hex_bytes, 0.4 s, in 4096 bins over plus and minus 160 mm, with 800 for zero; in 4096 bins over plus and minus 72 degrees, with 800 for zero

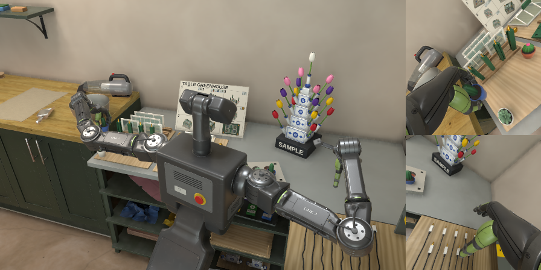R 510 809 996, 0 100 0, 54 0 84, 96, tips 15 -12 123, 21 106 124, 4 106 125, -13 107 122, -28 104 102. L -541 903 1559, 0 100 0, -50 0 -87, 38, tips 15 -19 124, 24 -72 125, 6 -71 125, -10 -41 58, -21 -40 53. Base. Camera 1065, -1 53 85, 100 1 0

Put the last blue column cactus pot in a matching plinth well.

8008008008008008000008008008008008008008008008008008008008008008009DA6574CC807801828C1E8008008008008008008008008007F47F67F9800800800800800800
